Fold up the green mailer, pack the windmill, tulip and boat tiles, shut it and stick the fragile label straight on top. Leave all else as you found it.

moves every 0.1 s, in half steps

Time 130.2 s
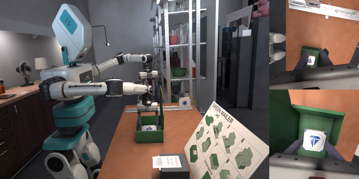C513 R517633509501600500400501508094e476546450 L525588551500600499598500519047e475520609

L517494511521532495500
L521494511521530495500
L535494512521528495500
L550494508518524496500
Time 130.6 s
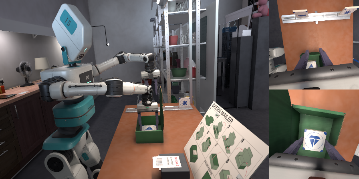C513 R517633509501600500400501508094e476546450 L531587554505599514600495496047e478519602

L555496502511516497500
L553496499e514500462
L533498497
hold
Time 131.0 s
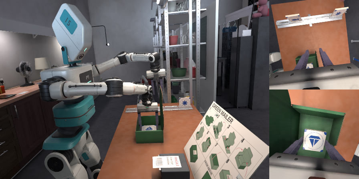C513 R517633509500600500400501509094e476546450 L540586554507598517599495491047e481519594

hold
hold
R499502502501500503512
hold
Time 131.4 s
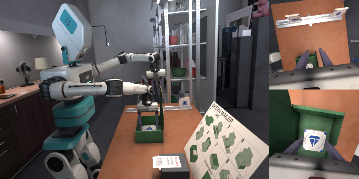C513 R517633509500600500400500509094e476546450 L540586554507598517599494491047e481519594

hold
R500504500500500500500
hold
R500500500
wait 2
